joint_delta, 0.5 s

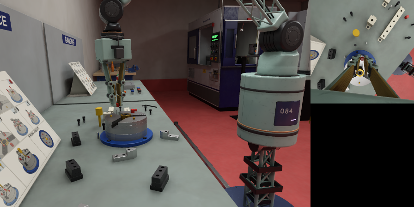R joints 83 44 100 -1 36 73, 122 -785 132, -1 1 -100, -43 90 1, 15. Torso joints 219. Camera 977 -755 307, -96 15 -22, 15 99 -1

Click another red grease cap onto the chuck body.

R454521455511521525493
